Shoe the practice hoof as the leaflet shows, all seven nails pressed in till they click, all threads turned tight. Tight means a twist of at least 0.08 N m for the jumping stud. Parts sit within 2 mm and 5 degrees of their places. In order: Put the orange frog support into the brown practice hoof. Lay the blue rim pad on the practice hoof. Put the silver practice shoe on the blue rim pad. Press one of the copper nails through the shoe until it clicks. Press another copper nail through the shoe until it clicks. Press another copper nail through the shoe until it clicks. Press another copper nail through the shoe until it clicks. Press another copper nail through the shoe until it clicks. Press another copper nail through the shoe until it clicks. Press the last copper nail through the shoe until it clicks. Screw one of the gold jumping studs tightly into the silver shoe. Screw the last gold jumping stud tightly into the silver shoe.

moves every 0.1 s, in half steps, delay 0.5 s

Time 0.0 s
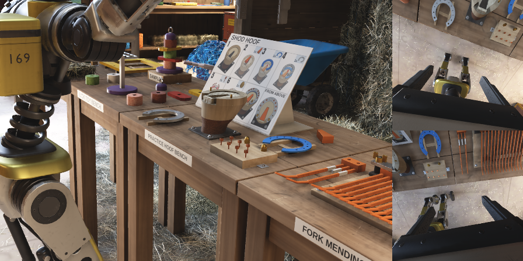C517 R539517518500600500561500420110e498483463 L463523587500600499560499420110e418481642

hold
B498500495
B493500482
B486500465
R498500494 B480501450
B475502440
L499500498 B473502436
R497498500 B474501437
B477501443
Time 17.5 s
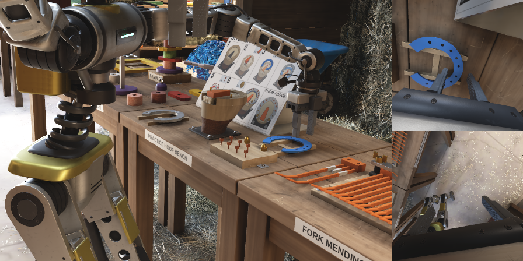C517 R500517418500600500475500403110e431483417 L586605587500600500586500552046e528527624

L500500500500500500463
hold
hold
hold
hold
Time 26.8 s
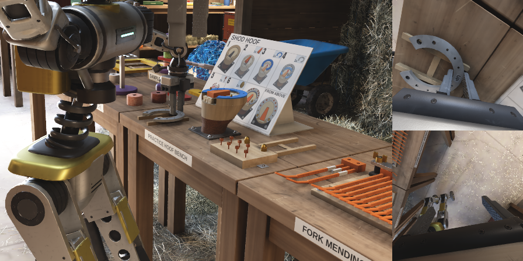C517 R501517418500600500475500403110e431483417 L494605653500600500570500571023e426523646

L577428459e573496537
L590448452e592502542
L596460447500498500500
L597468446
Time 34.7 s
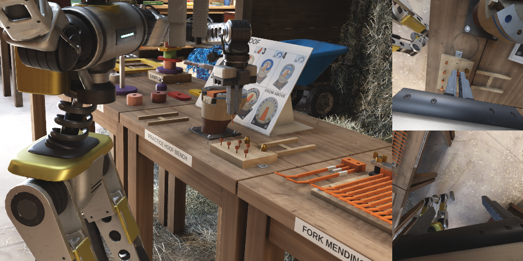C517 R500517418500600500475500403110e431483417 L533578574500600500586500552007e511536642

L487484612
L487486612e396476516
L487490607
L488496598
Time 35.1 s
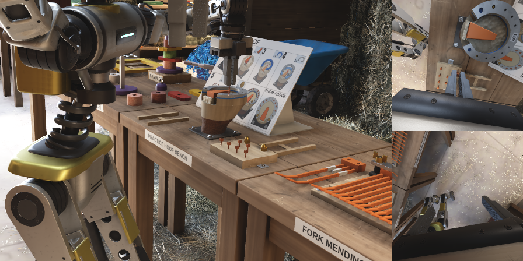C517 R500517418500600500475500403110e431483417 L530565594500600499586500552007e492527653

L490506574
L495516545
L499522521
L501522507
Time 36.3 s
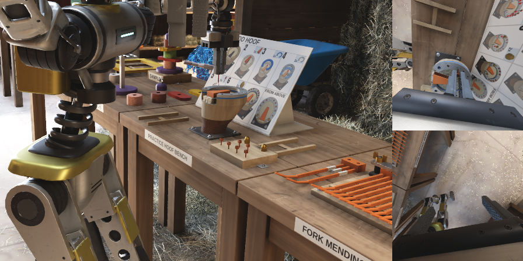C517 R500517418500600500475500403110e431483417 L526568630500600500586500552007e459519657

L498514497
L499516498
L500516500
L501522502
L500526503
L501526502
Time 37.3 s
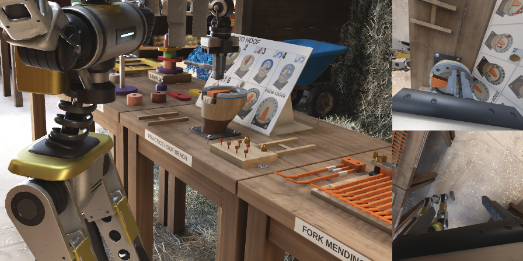C517 R500517418500600500475500403110e431483417 L526573630500600500586500552007e459519657

L498516501
L498522501
hold
hold
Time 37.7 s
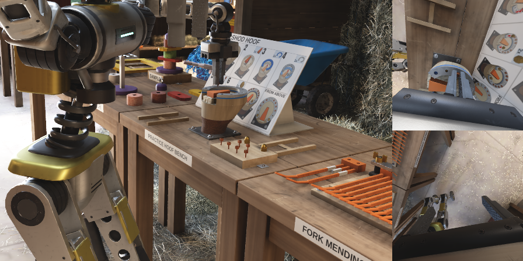C517 R500517418500600500475500403110e431483417 L526576630501600500586500552007e459518657

hold
L500506500
L500498500e503506500
Le503508500
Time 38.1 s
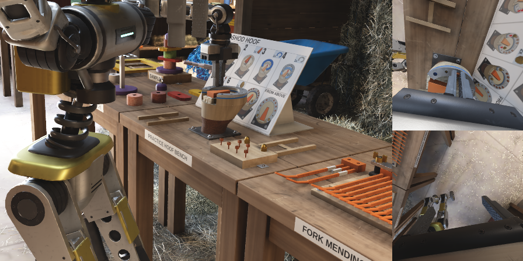C517 R500517418500600500475500403110e431483417 L526577630501600500586499552007e458518656

hold
hold
hold
L500496500500500500510
L498496501500500500506
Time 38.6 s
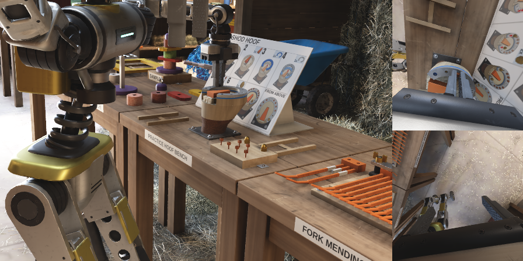C517 R501518418500600500475500403110e431483417 L526577630500600500586500552007e459519657

hold
hold
hold
hold
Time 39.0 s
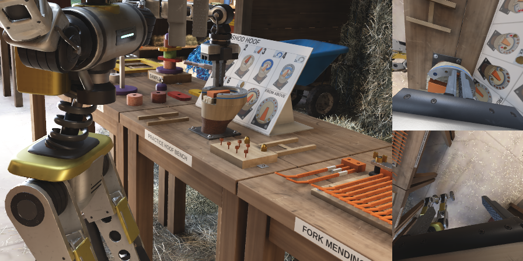C517 R500517418500600500475500403110e431483417 L526577630500600500586500552017e459519657

hold
L502482499500500500509
L501464494500504500500
L500456472500520500500
L501458443500540500500
L500478413501560502500
L500502393501576502500
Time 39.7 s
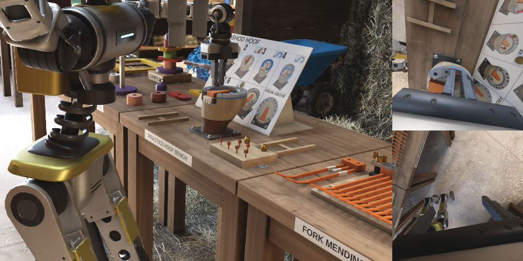C517 R500517418500600500475500403110e431483417 L526576630500600500586500552013e459519657

L499516386498582501500
L499520386498582501500
L501522385500582500500
L501524385500580500500
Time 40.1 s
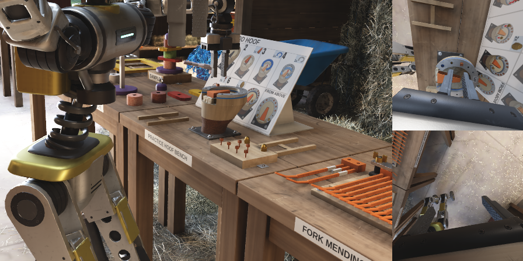C517 R500517418500600500475500403110e431483417 L526567621500600500595500532022e466521657

L500534390498578501500e617536445
L499550399498572501500
L500572419497556500500
L498590443497540500500
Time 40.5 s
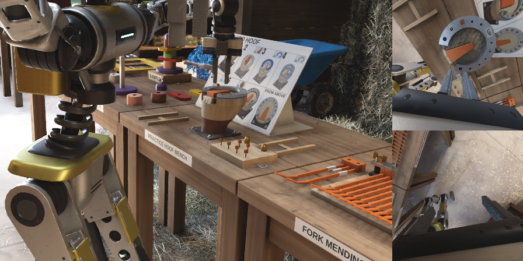C517 R500517418500600500475500403110e431483417 L526570596500600501595501470022e490527654

L499588470500522500500
L500578487500508500500
L500558497
L500536500
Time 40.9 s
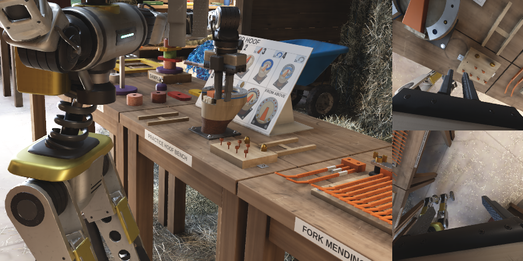C517 R500517418500600500475500403110e431483417 L526580573500600501564501423022e512536641

L501516502
L500504500
hold
hold
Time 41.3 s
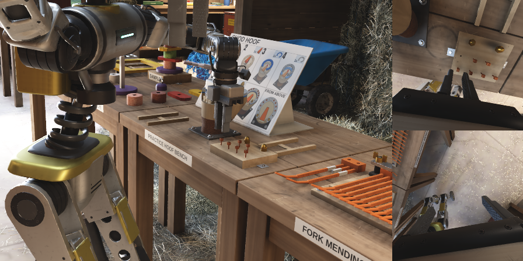C517 R500517418500600500475500403110e431483417 L525598566499600501552501414022e514544637

hold
L500500500500500500478
hold
hold
hold
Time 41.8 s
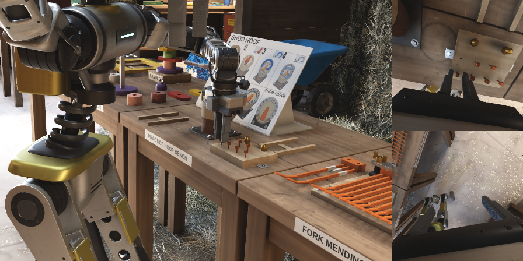C517 R500517418500600500475500403110e431483417 L525601567500600500552500415022e514545638

L500498500
L500486500
L500470500
L500458500
L501446502
L501426507
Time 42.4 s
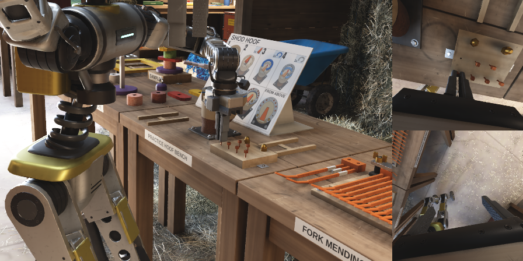C517 R500517418500600500475500403110e431483417 L525601567500600500552500415007e514545638

L501408514
L502404534
L505410558
L508428578
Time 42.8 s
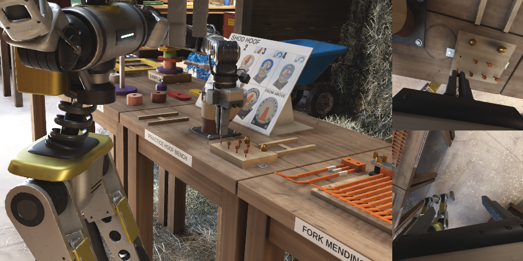C517 R500517418500600500475500403110e431483417 L526594567500600500552500415007e515541638

L509446592
L508460603
L510470609
L510476609
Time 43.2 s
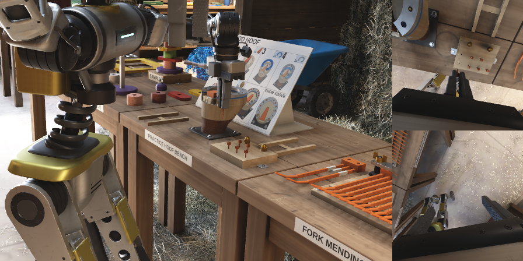C517 R501517418500600500475500403110e431483417 L526574572500600500552500415007e510533643

L509478608
L510482609e426486513
L510490607e439494507
L508508593500500500500e451496503
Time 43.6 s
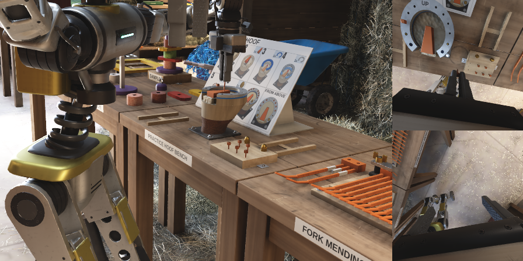C517 R500517418500600500475500403110e431483417 L528562593500600500552500415007e489527654

L505526575
L505534542
L502534516
L502528503
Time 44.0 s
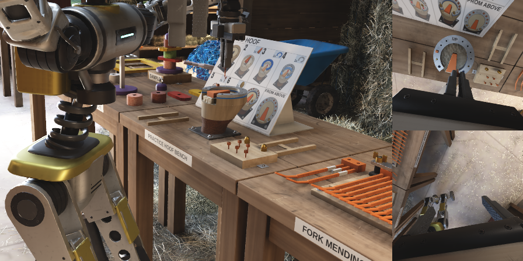C517 R500517418500600500475500403110e431483417 L530558618500600500552500415007e472523657

L500520500
L499512498
L502506499
L500504500
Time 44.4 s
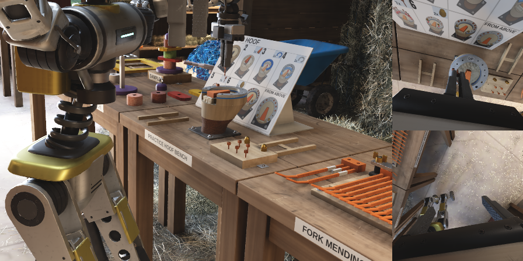C517 R500517418500600500475500403110e431483417 L531563631500600500552500415007e465522657

hold
hold
hold
L502508499
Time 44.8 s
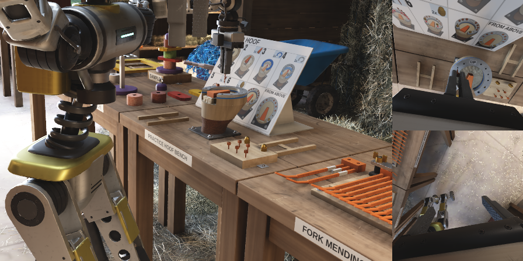C517 R500517418500600500475500403110e431483417 L531567631500600500552500415007e465522657

L502516499
L500520500
L498524501
L499528498
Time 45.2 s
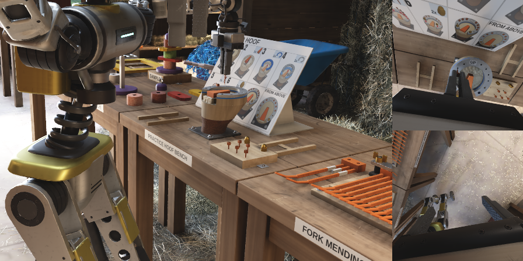C517 R500517418500600500475500403110e431483417 L531568631500600500552500415007e465522657

L499528498
L499528498
L499530498
L500524500
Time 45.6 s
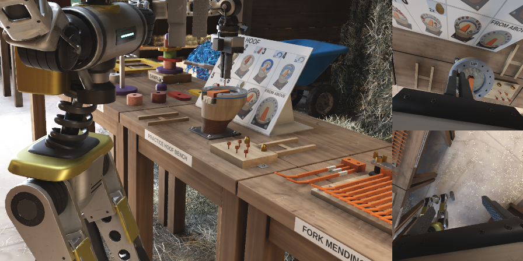C517 R500517418500600500475500403110e431483417 L531572631500600500552500415007e464521657

hold
hold
hold
L500504500
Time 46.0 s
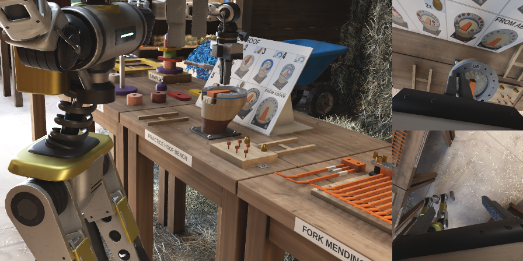C517 R500517418500600500475500403110e431483417 L531577631500600500552500415007e464521657

L500498500
hold
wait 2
L500496500500500500510
L500496500500500500506
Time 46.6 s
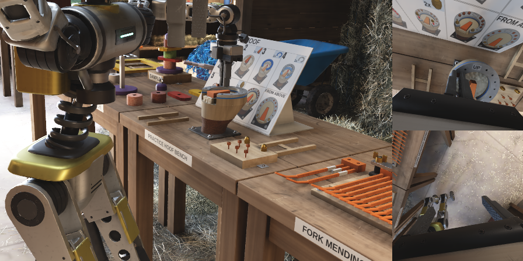C517 R500518418500600500475500403110e431483417 L531577631500600500552500415007e464521657

hold
L500500500
hold
hold
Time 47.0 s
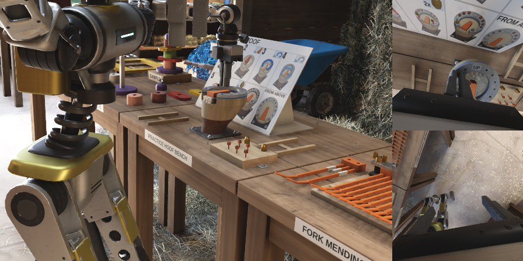C517 R501517418500600500475500403110e431483417 L531577631500600500552500415011e464521657

L499482498500500500509
L501464492
L504456463
L508460430
L512480402
L512502389
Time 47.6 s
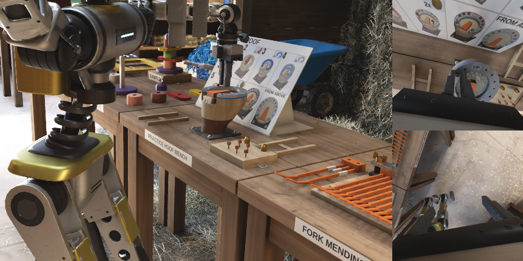C517 R500517418500600500475500403110e431483417 L531576631500600500552500415013e464521657

L512514383
L512518383
L513520385
L512524386e610528446
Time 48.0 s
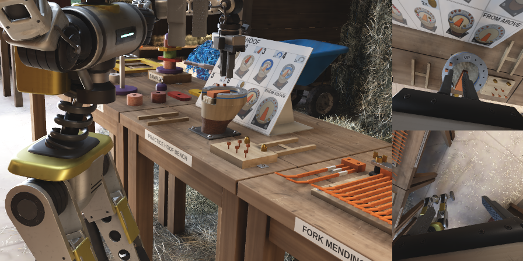C517 R500517418500600500475500403110e431483417 L532567620500600500552500415022e474523657

L512536389e601526438
L512548396e587528436
L509572414
L506588437
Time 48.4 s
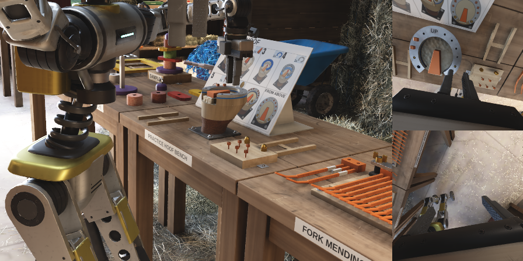C517 R500517418500600500475500403110e431483417 L535570594500600500552500415022e497530650

L503588465
L502578486
L502558496
L500538500
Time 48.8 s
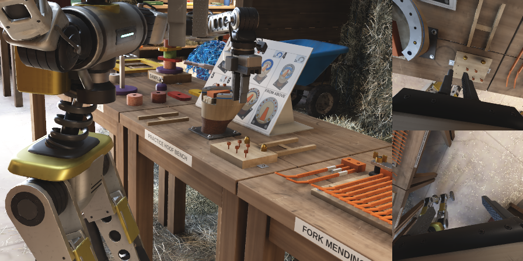C517 R500517418500600500475500403110e431483417 L538580571500600500552500415022e517536637

L500518500
hold
hold
L500500500502502499478
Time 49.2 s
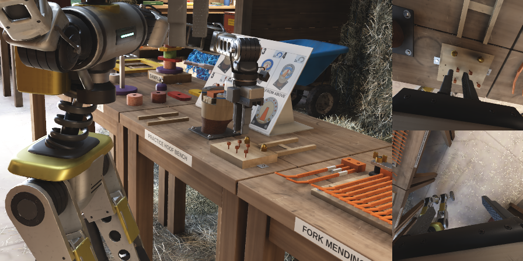C517 R500517418500600500475500403110e431483417 L538598564499600500552500415022e519543633

hold
L500500500500500500500
hold
L500498500
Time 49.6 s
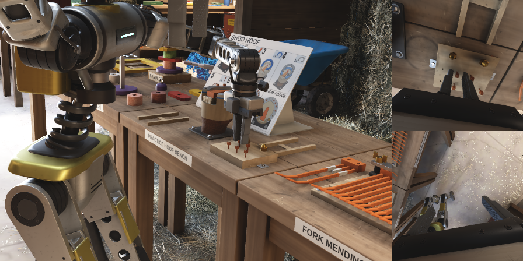C517 R500517418500600500475500403110e431483417 L538601563500600500552500415022e519544633

L500484500
L500466500
L500450500
L499436506
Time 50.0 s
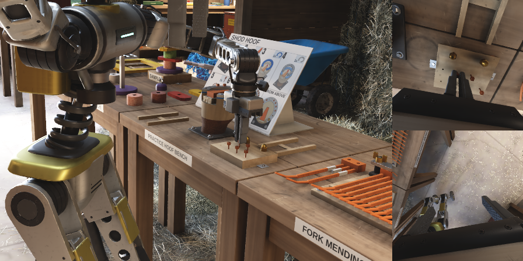C517 R500517418500600500475500403110e431483417 L538601564500600500552500414007e519544633

L499416521
L499402541
L498408565
L498424588
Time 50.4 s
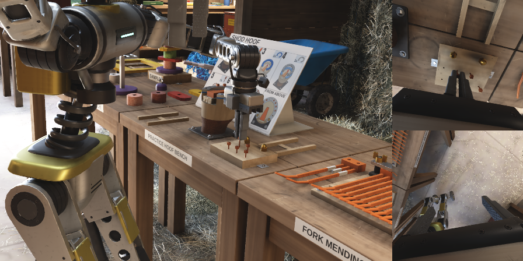C517 R500517418500600500475500403110e431483417 L538596564500600500552500415007e519542633

L498444604
L498458611
L499464615
L499466618
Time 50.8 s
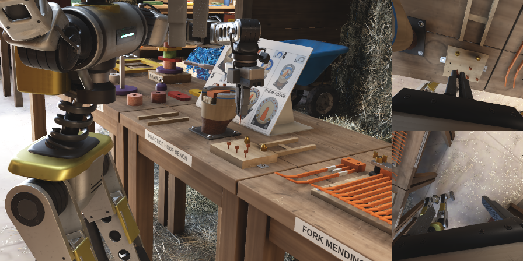C517 R500517418500600500475500403110e431483417 L538577570500600500552500414007e514534639

L496468618
L498474616500500500500
L499492608e434492514
L499512595e448498508
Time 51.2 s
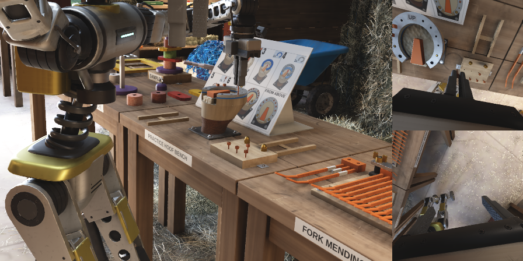C517 R500517418500600500475500403110e431483417 L538565593500600500552500414007e495528652

L499528560
L500538526
L501534504
L500522500
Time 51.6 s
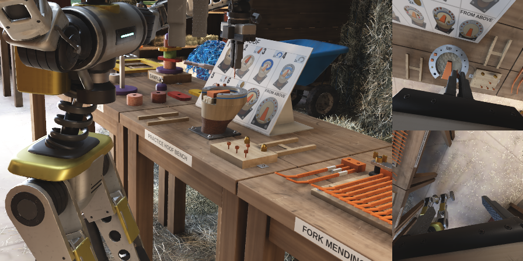C517 R500517418500600500475500403110e431483417 L537559619500600499552499415007e477524657

L500514500
hold
L502502499
hold
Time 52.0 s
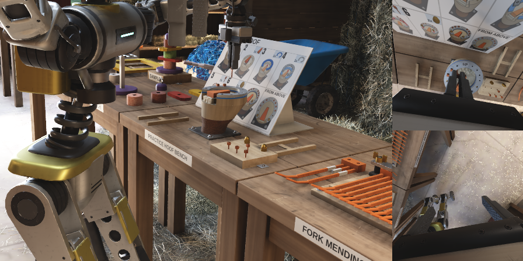C517 R500517418500600500475500403110e431483417 L537565631500600500552500415007e471524657

hold
hold
L499508498
L500516497
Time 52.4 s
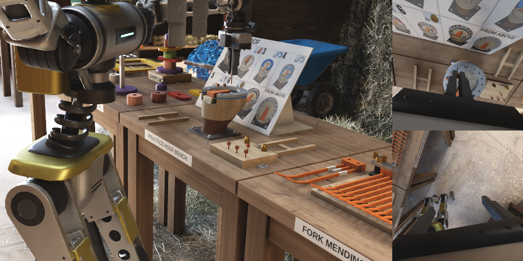C517 R500517418500600500475500403110e431483417 L537568630500600500552500414007e471524657

L500522497
L500524500
L501526502
L500528500
L500530500
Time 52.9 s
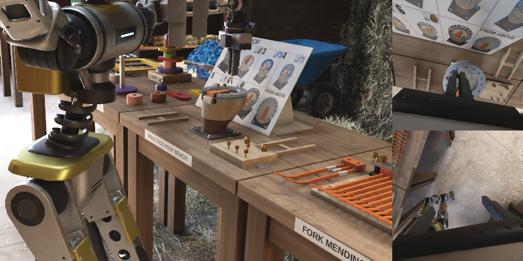C517 R500517418500600500475500403110e431483417 L537569630500600500552500415007e471523657

L500530500
L500524500
hold
hold
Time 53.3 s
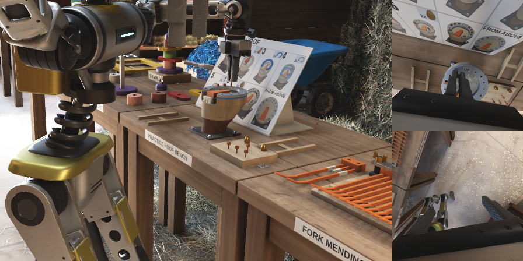C517 R500517418500600500475500403110e431483417 L537574630500600500552500415007e470523657

L502504499
L502498499
hold
hold
